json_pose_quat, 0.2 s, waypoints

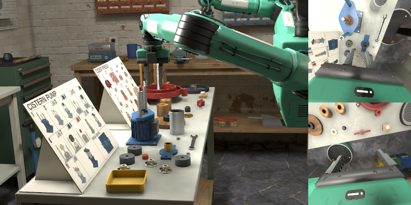R 431 -546 321, 0 0 -100, 0 -100 0, 110. L 576 103 245, 0 0 -100, -100 -1 0, 35. Base. Camera 294 1576 521, 19 -96 -23, -98 -18 -4
{"right": {"position": [0.431, -0.546, 0.321], "rotation": [0.001, -1.000, 0.000, 0.001], "gripper": 0.110}, "left": {"position": [0.576, 0.103, 0.245], "rotation": [0.003, -0.710, 0.705, 0.000], "gripper": 0.035}, "base": [0.000, 0.000, 0.000]}

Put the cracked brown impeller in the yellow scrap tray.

{"left": {"position": [0.608, 0.061, 0.258], "rotation": [0.004, -0.710, 0.705, -0.002]}}
